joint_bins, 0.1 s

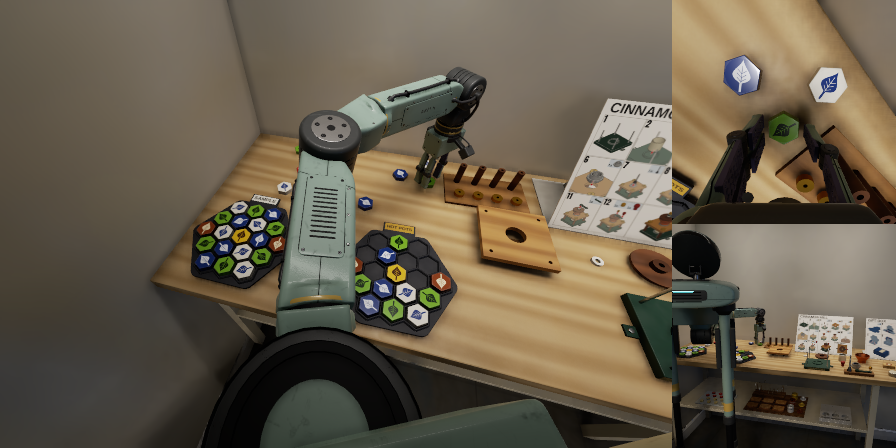R joints 4 98 96 63 -100 -88 -89, 751 -380 31, 0 0 -100, 38 -93 0, 50. Torso joints 618. Base. Head -10 52. Camera 230 -13 540, 61 -11 -79, -17 -98 0

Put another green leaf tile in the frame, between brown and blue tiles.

128 128 130 128 127 129 128 107 128 128 128 128 128 128
